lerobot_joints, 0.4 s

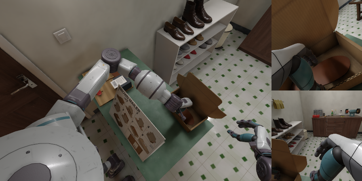R joints 73 59 -35 110 66 -57 55, 778 -251 1029, 12 56 -82, 99 -9 8, 50, tips 21 23 153, 30 93 154, 6 93 154. L joints 113 34 -104 108 42 -66 84, 739 15 830, 0 -1 -100, -100 9 0, 79, tips 21 -9 153, 30 -108 155, 6 -109 154. Torso joints 421. Base. Camera 306 -97 1735, 26 44 -86, 79 -61 -7
{"right_j1.pos": 72.9, "right_j2.pos": 59.0, "right_j3.pos": -35.3, "right_j4.pos": 110.2, "right_j5.pos": 65.5, "right_j6.pos": -56.9, "right_j7.pos": 54.6, "right_grip.pos": 42, "right_thumb_x.pos": 20.9, "right_thumb_y.pos": 23.2, "right_thumb_z.pos": 153.0, "right_index_x.pos": 30.1, "right_index_y.pos": 93.1, "right_index_z.pos": 154.4, "right_middle_x.pos": 6.0, "right_middle_y.pos": 93.1, "right_middle_z.pos": 154.5, "left_j1.pos": 112.9, "left_j2.pos": 34.3, "left_j3.pos": -104.1, "left_j4.pos": 108.3, "left_j5.pos": 41.6, "left_j6.pos": -66.0, "left_j7.pos": 83.9, "left_grip.pos": 67, "left_thumb_x.pos": 21.3, "left_thumb_y.pos": -8.9, "left_thumb_z.pos": 153.4, "left_index_x.pos": 29.8, "left_index_y.pos": -108.4, "left_index_z.pos": 154.9, "left_middle_x.pos": 5.9, "left_middle_y.pos": -109.0, "left_middle_z.pos": 154.3, "t1.pos": 420.8, "forward.pos": 0.0, "left.pos": 0.0, "turn_left.pos": 0.0}

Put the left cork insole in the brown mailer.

{"right_j1.pos": 72.8, "right_j2.pos": 59.0, "right_j3.pos": -35.3, "right_j4.pos": 110.2, "right_j5.pos": 65.5, "right_j6.pos": -56.9, "right_j7.pos": 54.5, "right_grip.pos": 42, "right_thumb_x.pos": 21.0, "right_thumb_y.pos": 23.0, "right_thumb_z.pos": 153.1, "right_index_x.pos": 30.0, "right_index_y.pos": 92.5, "right_index_z.pos": 154.3, "right_middle_x.pos": 6.0, "right_middle_y.pos": 92.9, "right_middle_z.pos": 153.8, "left_j1.pos": 116.2, "left_j2.pos": 35.0, "left_j3.pos": -103.0, "left_j4.pos": 110.4, "left_j5.pos": 45.3, "left_j6.pos": -67.9, "left_j7.pos": 82.9, "left_grip.pos": 61, "left_thumb_x.pos": 21.7, "left_thumb_y.pos": -12.8, "left_thumb_z.pos": 153.4, "left_index_x.pos": 29.8, "left_index_y.pos": -104.5, "left_index_z.pos": 154.9, "left_middle_x.pos": 5.7, "left_middle_y.pos": -104.3, "left_middle_z.pos": 154.2, "t1.pos": 421.3, "forward.pos": 0.0, "left.pos": -0.1, "turn_left.pos": 0.0}
